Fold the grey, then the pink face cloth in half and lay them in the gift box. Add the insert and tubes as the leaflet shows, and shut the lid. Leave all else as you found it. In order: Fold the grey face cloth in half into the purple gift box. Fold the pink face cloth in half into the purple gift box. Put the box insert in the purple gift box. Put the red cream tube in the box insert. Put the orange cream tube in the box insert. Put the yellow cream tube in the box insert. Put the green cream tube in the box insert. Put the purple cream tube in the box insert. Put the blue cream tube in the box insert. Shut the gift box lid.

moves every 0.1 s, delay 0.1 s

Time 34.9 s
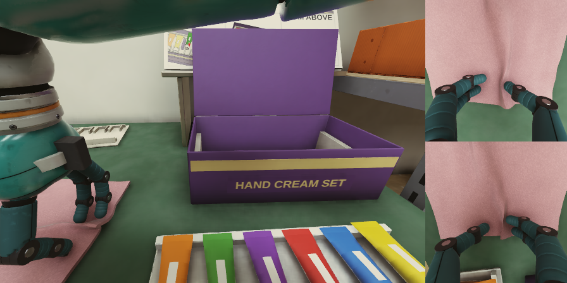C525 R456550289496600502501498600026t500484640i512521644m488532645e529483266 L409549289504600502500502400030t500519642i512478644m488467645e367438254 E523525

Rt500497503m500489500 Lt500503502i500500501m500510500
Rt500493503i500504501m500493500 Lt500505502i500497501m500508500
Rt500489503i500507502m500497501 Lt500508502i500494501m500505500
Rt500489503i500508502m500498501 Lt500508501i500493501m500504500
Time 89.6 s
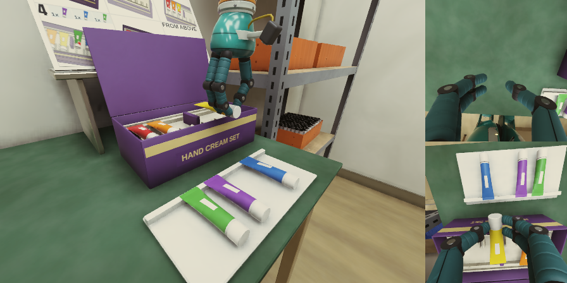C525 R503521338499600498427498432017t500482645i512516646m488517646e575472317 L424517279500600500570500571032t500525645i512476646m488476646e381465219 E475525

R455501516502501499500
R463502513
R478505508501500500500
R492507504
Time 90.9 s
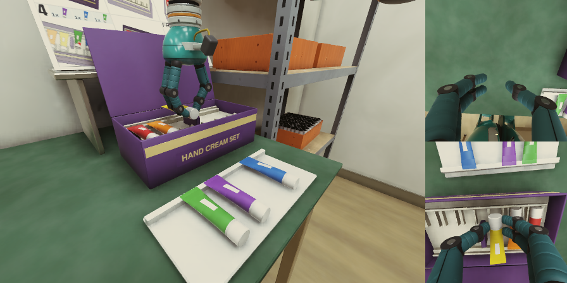C525 R487527344499600501426500433017t500482645i512516646m488517646e558474318 L424518279500600500570500571032t500525645i512476646m488476646e381465219 E475525

R499514500t500516494i500487496m500488496
R500509500t500505499i500495499m500496499
R500504500t500499500i500501500m500501500
Rt500498500i500502500m500502500
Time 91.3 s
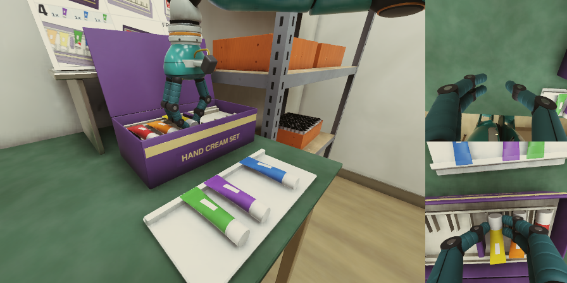C525 R487532343499600501426500433019t500481645i512517647m488517647e558476318 L424518279500600500570500571032t500525645i512476646m488476646e381465219 E475525

Rt500498499i500502499m500502499
Rm500502500
Ri500503500m500502500
R500499500
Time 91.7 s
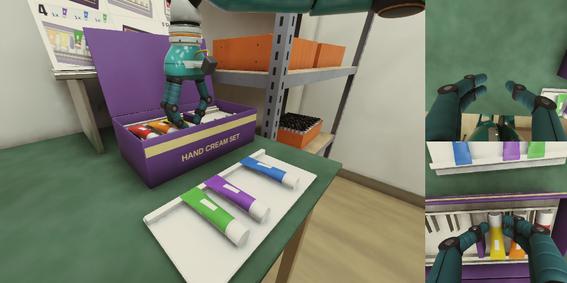C525 R487532344499600501426500433023t500479645i512519646m488519646e558476318 L424518279500600500570500571032t500525645i512476646m488476646e381465219 E475525

R500493500t500500501
R501485499500502500500t500496501i500504500m500504500
R502479495500507500500
R504479490500514500500t500497500
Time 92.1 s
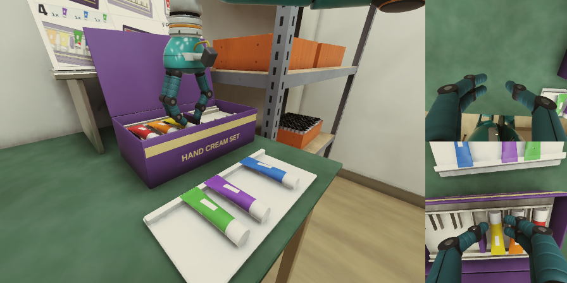C525 R487526343499600502423500436029t500476646i512523647m488522646e558474318 L424518279500600500570500571032t500525645i512476646m488476646e381465219 E475525

R505486484500522501500
R507496481500528501500e512497501
R507501480499530500500
R507500480500531500500
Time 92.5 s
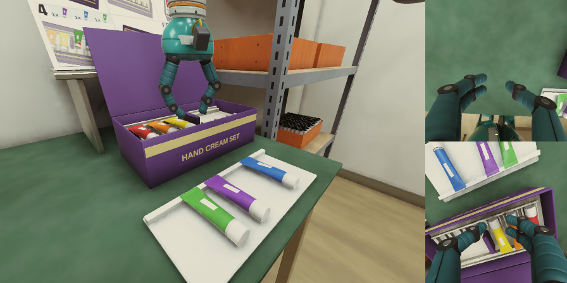C525 R490523335499600502405500469032t500475645i512524647m488524646e563472318 L424518279500600500570500571032t500525645i512476646m488476646e381465219 E475525

R507499479500531501500
R508500479500531501500
R508501479499531501500
R508500480499531500500
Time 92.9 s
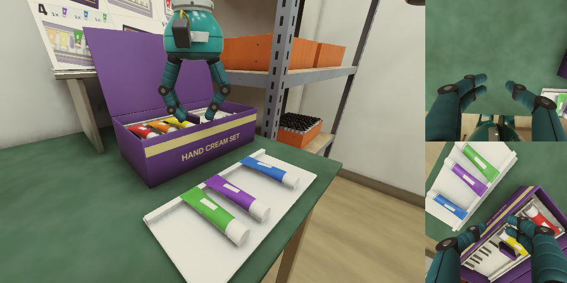C525 R493523326499600504401499515032t500475645i512524647m488524646e567474318 L424517279500600500570500571032t500525645i512476646m488476646e381465219 E475525

R508500480500531500500
R507500479500531500500
R507500479499531501500e506499499
R507500479499531501500e506498499
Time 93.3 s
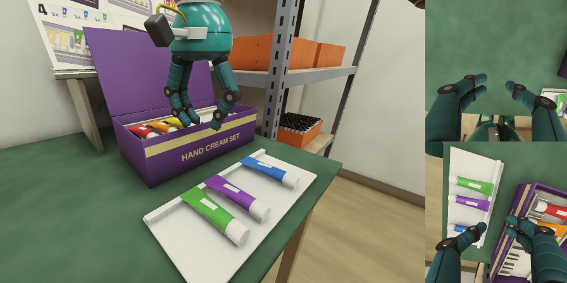C525 R497523317501600504418498557032t500475645i512524647m488524646e570474318 L424517279500600500570500571032t500525645i512476646m488476646e381465219 E475525

R508500479500531500500
R507501480500531500500
R507501480500531501500
R507502481500530501500
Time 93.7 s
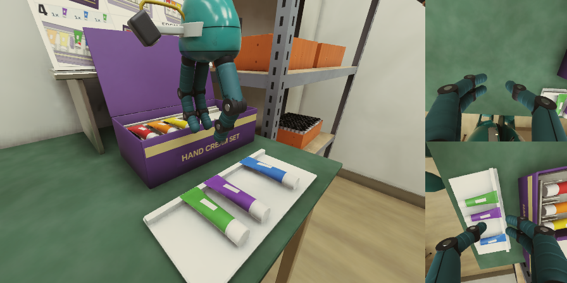C525 R500523309502600504452497588032t500475645i512524647m488524646e572474317 L424518279500600500570500571032t500525645i512476646m488476646e381465219 E475525

R507504482500530500500
R506506484499531500500
R505507485500531501500
R504508487501531501500
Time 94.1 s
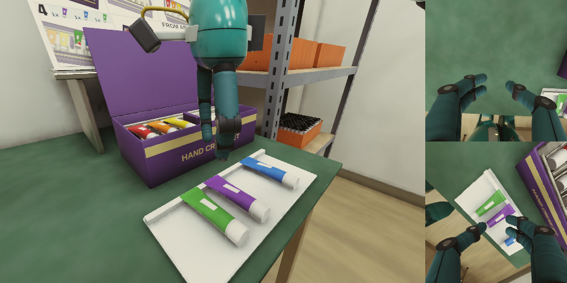C525 R503525301503600504496496600032t500475645i512524647m488524646e573476317 L424518279500600500570500571032t500525645i512476646m488476646e381465219 E475525

R504510489501531501500
R504512489500531501500
R503512489500531500500
R503512490501531500500
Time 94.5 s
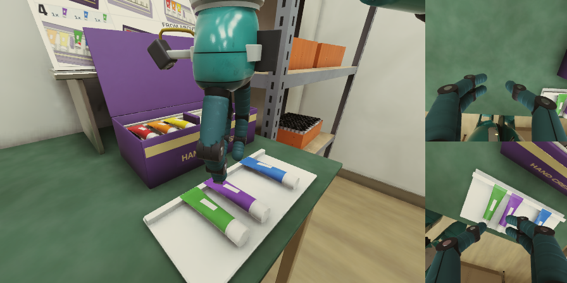C525 R505530297504600504541495591032t500475645i512524647m488524646e573480317 L424518279500600500570500571032t500525645i512476646m488476646e381465219 E475525

R503513491501529501500
R504513491501527501500
R504513490501517500500e500506499
R504513490
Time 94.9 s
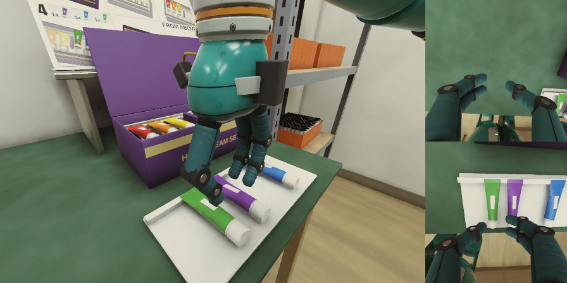C525 R506535292504600504571494570032t500475645i512524647m488524646e573484316 L424518279500600500570500571032t500525645i512476646m488476646e381465219 E475525

R502509493
R501505496
R500502499
hold
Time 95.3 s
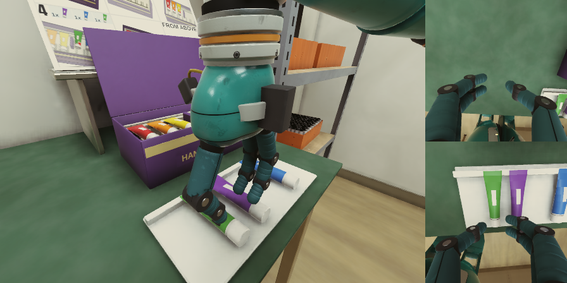C525 R507538290504600504571494570032t500475645i512524647m488524646e573485316 L424518279500600500570500571032t500525645i512476646m488476646e381465219 E475525

hold
hold
R502510498500501500500
R504521497
R503523498
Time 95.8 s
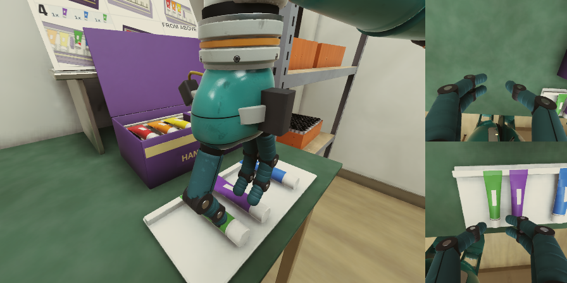C525 R507541290505600504572494569032t500475645i512524647m488524646e574488315 L424518279500600500570500571032t500525645i512476646m488476646e381465219 E475525

R501518500t500504500i500496500m500496500
R500511500t500505500i500495500m500495500
R500505500i500495500
Rt500505500i500495500m500495500
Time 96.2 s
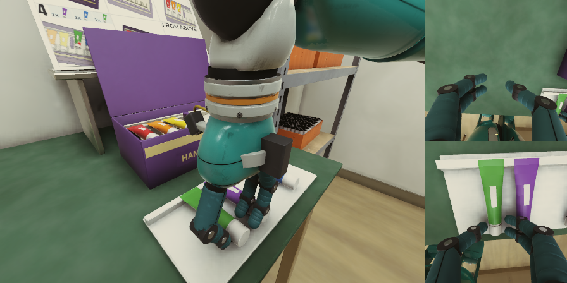C525 R508548290505600504572494569025t500479645i512521647m488520646e575491314 L424518279500600500570500571032t500525645i512476646m488476646e381465219 E475525

Rt500505500i500495500m500495500
R500500500t500499500i500495500m500499500
Rt500507497i500495498m500495498
R500499500t500515494i500489496m500489496
R500490500t500522490i500485494m500485494
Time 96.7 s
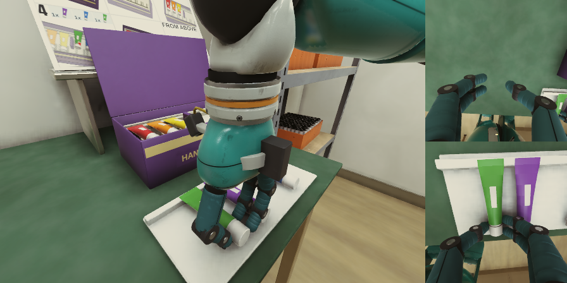C525 R508548290504600504572494569020t500480645i512517647m488518646e575491314 L424518279500600500570500571032t500525645i512476646m488476646e381465219 E475525

R500477500i500485494m500485494
R500464500t500521491i500484494m500484494
R500455501499500500500
R499456506
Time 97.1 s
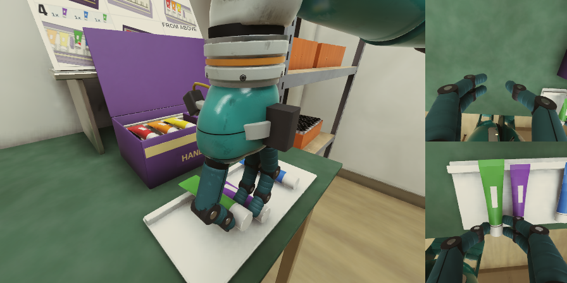C525 R508536290504600504572494569018t500483645i512517647m488517646e574483316 L424518279500600500570500571032t500525645i512476646m488476646e381465219 E475525

R498463514e502467504
R497475526499501500500e507468502
R496485536499501501500e509480500
R494493544e507493499
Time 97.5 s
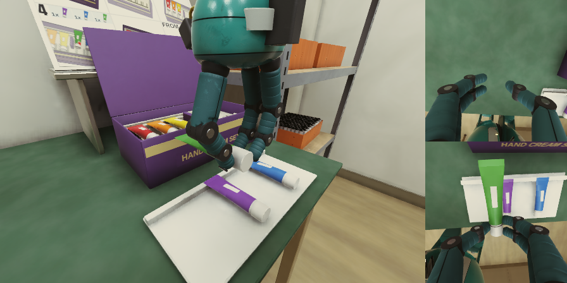C525 R507522298504600503572495569018t500483645i512517647m488517646e576471317 L424518279500600500570500571032t500525645i512476646m488476646e381465219 E475525

R493497550500500501500
R494499552500501501500
R494501551500501501500
R494500552500500501500
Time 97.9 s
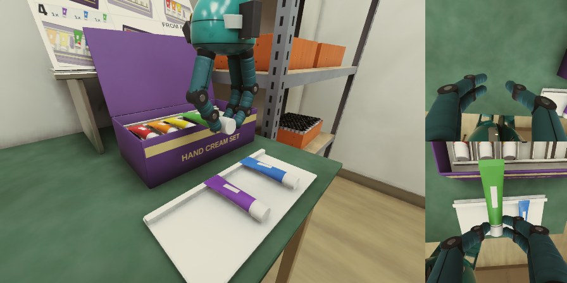C525 R504521319503600501573497568018t500483645i512517647m488517646e576471317 L424518279500600500570500571032t500525645i512476646m488476646e381465219 E475525

R493500551500500501500
R493500551500501501500
R493500550500501501500
R494501545
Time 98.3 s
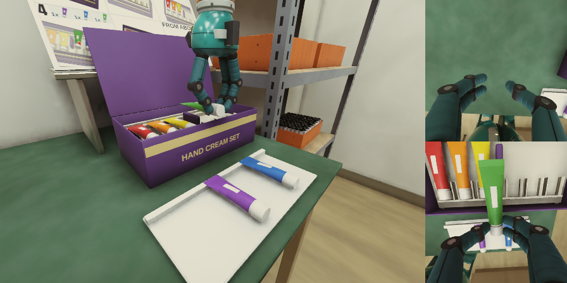C525 R501521341501600500574499568018t500483645i512517647m488517646e569472318 L424517279500600500570500571032t500525645i512476646m488476646e381465219 E475525

R495503538501500501500
R497505522
R499506509
R500505502
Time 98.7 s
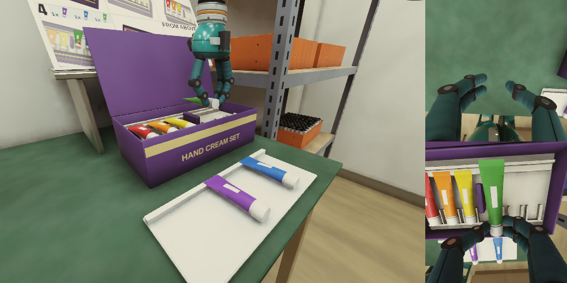C525 R499523354500600499574500568018t500483645i512517647m488517646e564472318 L424517279500600500570500571032t500525645i512476646m488476646e381465219 E475525

R500504500
hold
hold
hold
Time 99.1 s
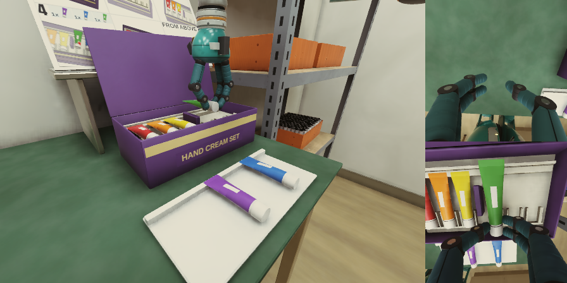C525 R499524354500600500574500568018t500483645i512517647m488517646e564473318 L424517279500600500570500571032t500525645i512476646m488476646e381465219 E475525

R500509499500501501500
R501518497501502501500e506506500
R501519498
R500513500500501501500t500515494i500487495m500487496
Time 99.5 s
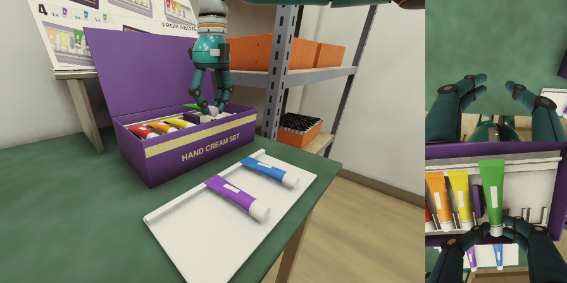C525 R499529354500600501575500566018t500483645i512517647m488517646e565475318 L424518279500600500570500571032t500525645i512476646m488476646e381465219 E475525

R500508500t500505499i500496499m500496499
R500504500t500499500i500501500m500501500
R500501500t500498500i500502500m500502500
Ri500502500m500502500
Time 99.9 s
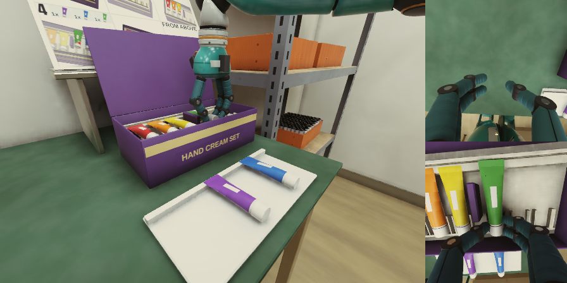C525 R499532354499600500575501566021t500481645i512518647m488519647e565476318 L424517279500600500570500571032t500525645i512476646m488476646e381465219 E475525

hold
hold
R500492500m500502500
R501483499500498500500t500497500i500504500m500504500
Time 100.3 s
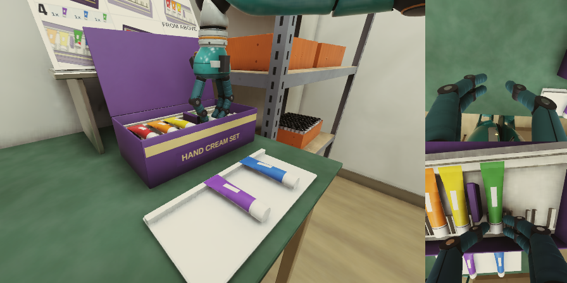C525 R499532354499600500575500566022t500480645i512520647m488520646e565476318 L424517279500600500570500571032t500525645i512476646m488476646e381465219 E475525

R502478495500492500500t500496500m500504500
R503480489500485499500t500496500i500504500
R504486484500477499500t500497500
R506495481500472499500
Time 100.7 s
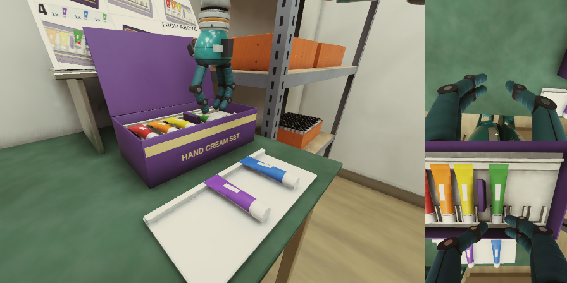C525 R500523351499600501564500577030t500476645i512523647m488523647e568472318 L424517279500600500570500571032t500525645i512476646m488476646e381465219 E475525

R506500479500469499500
R506500478500468499500
R506500478500468499500e512496498
R507501479499469498500
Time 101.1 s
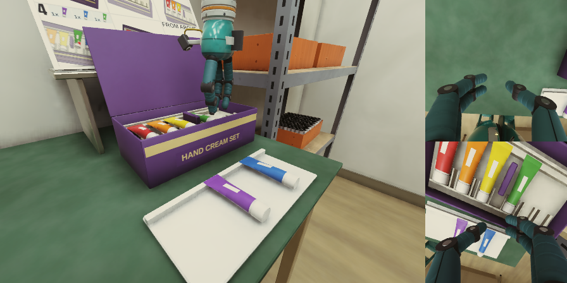C525 R503523341500600501523499597032t500475645i512524647m488524647e574471317 L424517279500600500570500571032t500525645i512476646m488476646e381465219 E475525

R507500479499469498500
R506501479500469499500
R506500479500469499500
R507500479500469499500
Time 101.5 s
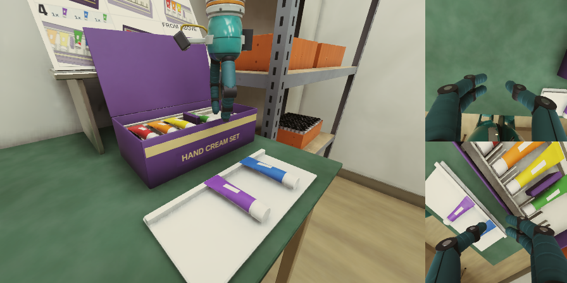C525 R506523332502600501476499597032t500475645i512524647m488524647e578471316 L424518279500600500570500571032t500525645i512476646m488476646e381465219 E475525

R507500478499469499500
R506500479499469499500
R506500479500468499500
R506500479500468499500
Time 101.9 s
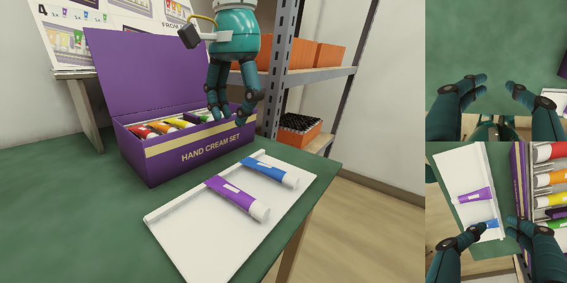C525 R509523323502600502434500575032t500475645i512524647m488524647e582471316 L424518279500600500570500571032t500525645i512476646m488476646e381465219 E475525

R506501479500469499500
R506502480500469499500e506497498
R506504481500469498500e505497499
R505505483499469498500
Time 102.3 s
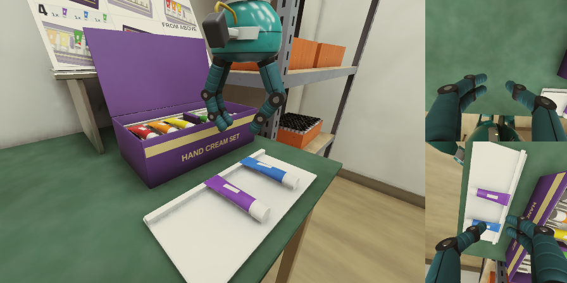C525 R512523315502600503407501538032t500475645i512524647m488524647e585471315 L424518279500600500570500571032t500525645i512476646m488476646e381465219 E475525

R505508484499468498500
R504508486499469499500
R504510488499469499500
R504511489499469498500
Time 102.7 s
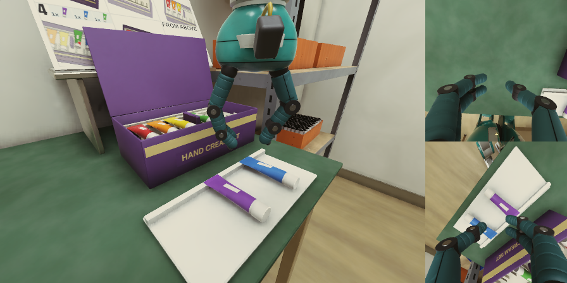C525 R514526308503600503400503492032t500475645i512524647m488524647e586472315 L424517279500600500570500571032t500525645i512476646m488476646e381465219 E475525

R503512490500469498500
R502513490500469498500
R503513490499469498500
R503513490499471498500
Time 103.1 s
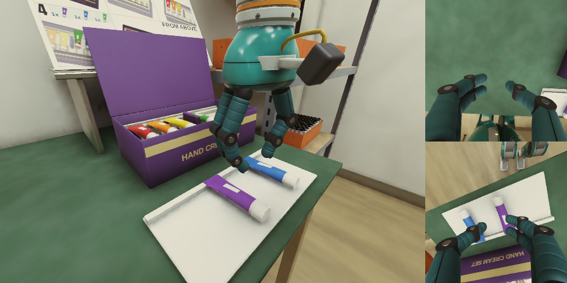C525 R515532304504600504415506448032t500475645i512524647m488524647e586475314 L424517279500600500570500571032t500525645i512476646m488476646e381465219 E475525

R503513490500482499500
R503513490500494500500
R502509492
R502506495
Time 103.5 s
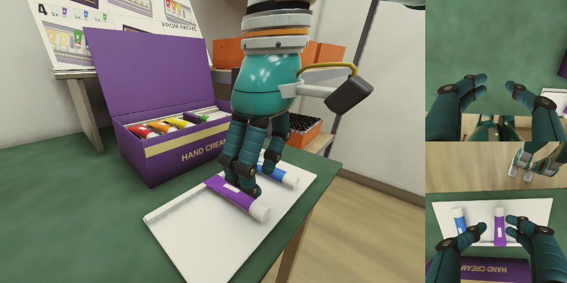C525 R516537299504600504429506430032t500475645i512524647m488524647e586478314 L424517279500600500570500571032t500525645i512476646m488476646e381465219 E475525

hold
hold
hold
R498511500
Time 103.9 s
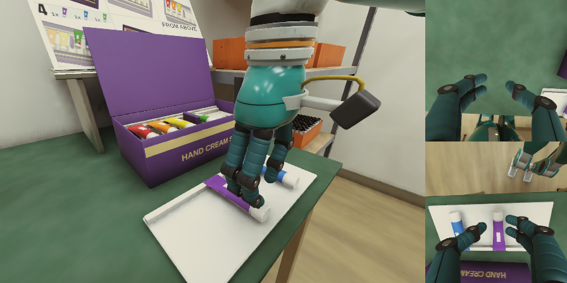C525 R517538298504600504428506430032t500475645i512524647m488524647e587478314 L424517279500600500570500571032t500525645i512476646m488476646e381465219 E475525

R497522500499500500500
R498524500
R500519501t500504500i500495500m500496500
R500511500i500494500m500495500
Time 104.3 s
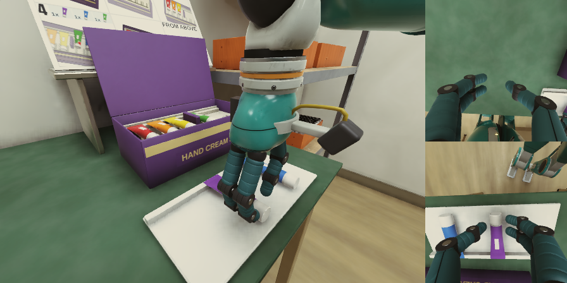C525 R516546299505600503428506430032t500475645i512524647m488524647e586484313 L424517279500600500570500571032t500525645i512476646m488476646e381465219 E475525

R500505499t500504500
Rt500504500i500494499m500495500
Rt500504500i500494499m500495500
Rt500499500i500497500m500495500
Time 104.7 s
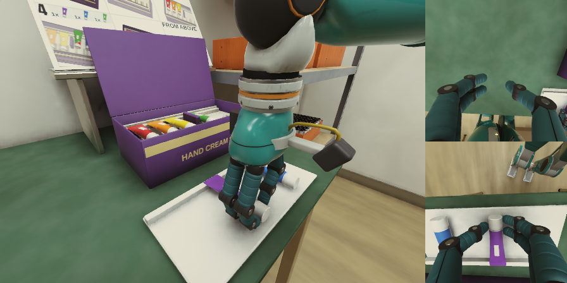C525 R516548298504600503428506430022t500479645i512518647m488519647e586484313 L424517279500600500570500571032t500525645i512476646m488476646e381465219 E475525

Rt500504499i500497499m500497499
R500498501t500513495i500491497m500492497
R500489501t500522491i500486494m500487494
R500476500t500522490i500485494m500486494
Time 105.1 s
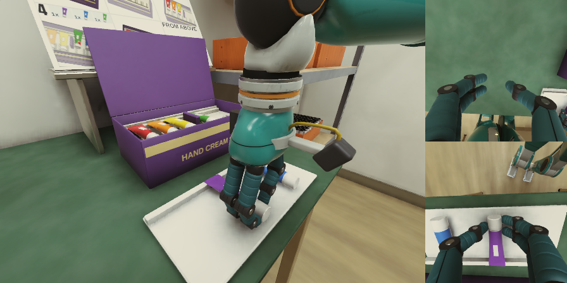C525 R516547299504600503428506430019t500480645i512516647m488517647e586483314 L424517279500600500570500571032t500525645i512476646m488476646e381465219 E475525

R500462499i500483494m500484494e499475503
R500453501
R500455508
R501464517500501499500
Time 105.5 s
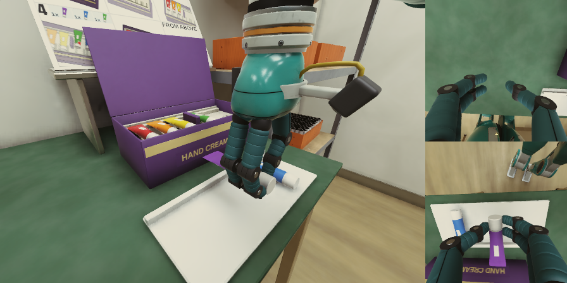C525 R516531299504600504428506430018t500481645i512516647m488517646e586472314 L424517279500600500570500571032t500525645i512476646m488476646e381465219 E475525

R500476531
R500487541501500499500
R500495549502500498500
R500499552502501498500
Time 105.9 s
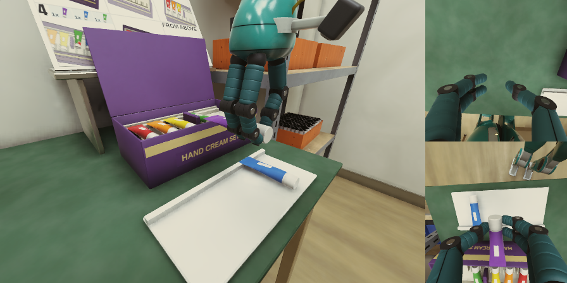C525 R516522313506600504428507431018t500481645i512516647m488517646e587468314 L424518279500600500570500571032t500525645i512476646m488476646e381465219 E475525

R500500554502501499500
R500500554502501499500
R500500554502500499500
R500500553502500499500
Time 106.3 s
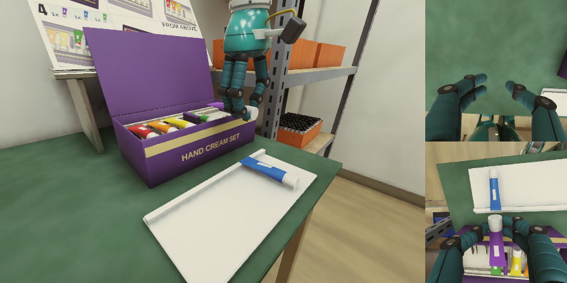C525 R516522336508600506427510432018t500481645i512516647m488517646e583469315 L424517279500600500570500571032t500525645i512476646m488476646e381465219 E475525

R500500554503501499500
R500500553503501499500
R500502548503500499500e476497504
R499503541503500499500e476497504
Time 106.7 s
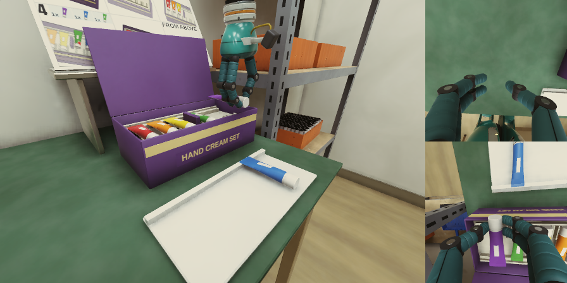C525 R516522359509599507427512433018t500481645i512516647m488517646e573469317 L424517279500600500570500571032t500525645i512476646m488476646e381465219 E475525

R499504525502500499500
R499507510
R499505503
R500504500
